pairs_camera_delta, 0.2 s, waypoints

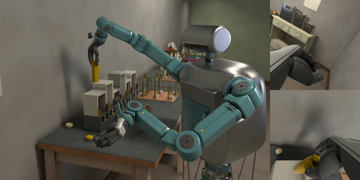R -223 -150 1565, 4 98 17, -57 -12 81, 33, tips 15 21 124, 21 68 125, 4 70 126. L -139 187 1058, -86 44 -25, -38 -23 90, 14, tips 15 -33 124, 21 -62 125, 4 -61 125. Base. Camera 612, 1 -97 -25

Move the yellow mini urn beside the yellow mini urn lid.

R: position x=+24 y=+29 z=-39 rotation rx=-0.3 ry=-4.7 rz=-1.6 grip=-15 thumb thumb_x=+1 thumb_y=+20 thumb_z=-4 index index_x=-1 index_y=-14 index_z=-4 middle middle_x=+0 middle_y=-7 middle_z=-2 | L: position x=+0 y=+0 z=+0 grip=+1 thumb thumb_x=+0 thumb_y=+0 thumb_z=+0 index index_x=+0 index_y=+0 index_z=+0 middle middle_x=+0 middle_y=+0 middle_z=-1 | base forward=+0 left=+0 turn_left=+0.0
